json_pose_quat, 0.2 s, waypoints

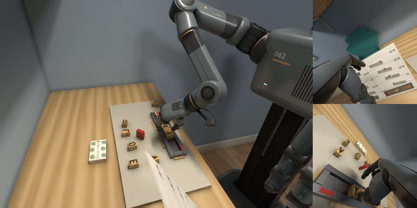R 471 -197 67, -7 -32 -95, 89 -45 9, 21, tips 17 20 124, 26 72 125, 6 44 75, -13 40 66. L 558 211 340, 0 0 -100, -100 0 0, 96, tips 17 13 122, 29 -106 123, 6 -107 125, -18 -107 121. Base. Camera 794 233 509, -45 -72 -53, -86 51 4
{"right": {"position": [0.471, -0.197, 0.067], "rotation": [0.122, 0.845, 0.508, -0.112], "gripper": 0.021, "thumb": [0.017, 0.020, 0.124], "index": [0.026, 0.072, 0.125], "middle": [0.006, 0.044, 0.075], "ring": [-0.013, 0.040, 0.066]}, "left": {"position": [0.558, 0.211, 0.340], "rotation": [0.000, 0.707, -0.707, 0.000], "gripper": 0.096, "thumb": [0.017, 0.013, 0.122], "index": [0.029, -0.106, 0.123], "middle": [0.006, -0.107, 0.125], "ring": [-0.018, -0.107, 0.121]}, "base": [0.000, 0.000, 0.000]}

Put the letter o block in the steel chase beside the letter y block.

{"right": {"position": [0.509, -0.203, 0.069], "rotation": [0.090, 0.840, 0.530, -0.078], "gripper": 0.022, "thumb": [0.016, 0.020, 0.124], "index": [0.025, 0.073, 0.125], "middle": [0.006, 0.043, 0.075]}, "left": {"position": [0.559, 0.211, 0.340]}}
